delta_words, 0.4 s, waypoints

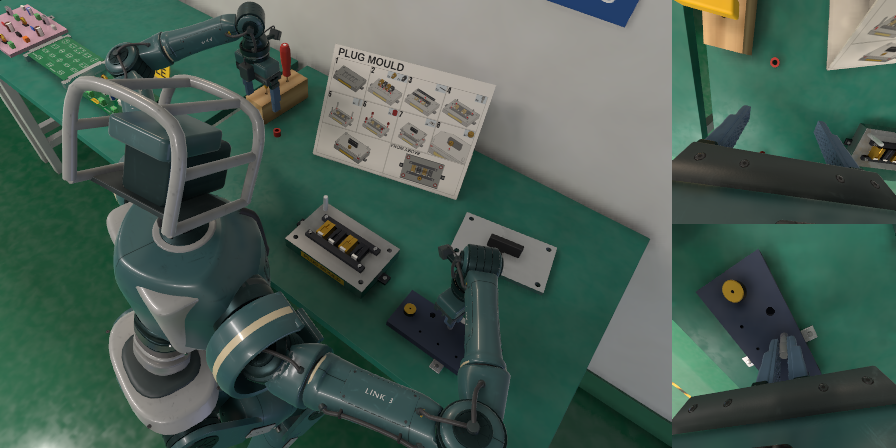R 263 888 445, 0 100 0, 81 1 59, 11. L -171 756 993, 2 100 1, 74 -1 -67, 90. Base. Camera 944, 2 79 61, 100 -2 0

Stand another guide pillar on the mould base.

R left 11 up 55 away 8 close 11 L right 0
